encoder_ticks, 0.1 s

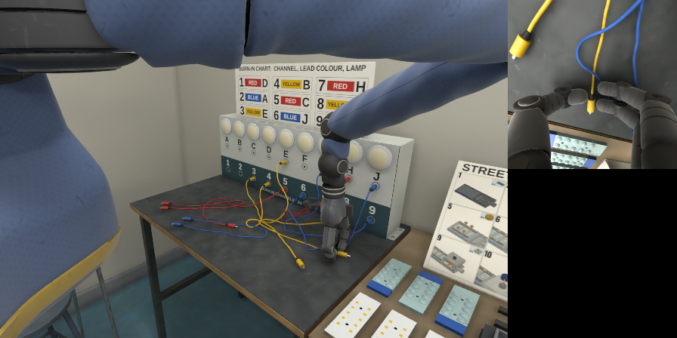R joints 92 62 -121 110 -67 -12 147, 609 -478 5, -2 -9 -100, 98 -19 0, 14, tips 0 -19 157, 15 17 159, -15 18 159. Torso joints 773. Base. Camera -148 -495 511, 89 30 -33, 32 -95 -1
3091,2757,673,3303,1289,1909,3725,14,0,-19,157,15,17,159,-15,18,159,773,0,0,2048

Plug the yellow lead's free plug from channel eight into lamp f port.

3091,2749,669,3302,1274,1899,3736,17,0,-21,158,15,20,161,-15,18,160,773,0,0,2048
